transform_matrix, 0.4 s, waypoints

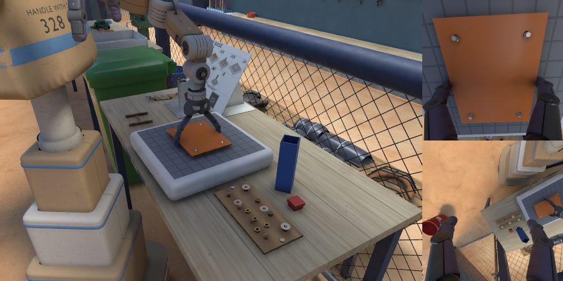R 322 -347 529, 0 0 -100, 0 100 0, 126, tips 0 -74 146, 0 74 147. L 414 119 78, -1 2 -100, 84 54 0, 126, tips 0 82 141, 0 -80 142. Base. Camera 502 -813 599, -4 87 -50, 100 4 -1
right matrix: -1.000 0.001 -0.001 0.322 0.001 1.000 0.002 -0.347 0.001 0.002 -1.000 0.529; gripper: 0.126; thumb: 0.000 -0.074 0.146; index: 0.000 0.074 0.147
left matrix: -0.537 0.844 -0.009 0.414 0.843 0.537 0.019 0.119 0.021 0.002 -1.000 0.078; gripper: 0.126; thumb: 0.000 0.082 0.141; index: 0.000 -0.080 0.142
base: 0.000 0.000 0.000

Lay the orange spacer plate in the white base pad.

right matrix: -1.000 0.001 0.000 0.322 0.001 1.000 0.002 -0.347 0.000 0.002 -1.000 0.529
left matrix: -0.537 0.844 -0.008 0.414 0.843 0.537 0.019 0.119 0.020 0.004 -1.000 0.076; thumb: 0.000 0.067 0.147; index: 0.000 -0.056 0.150
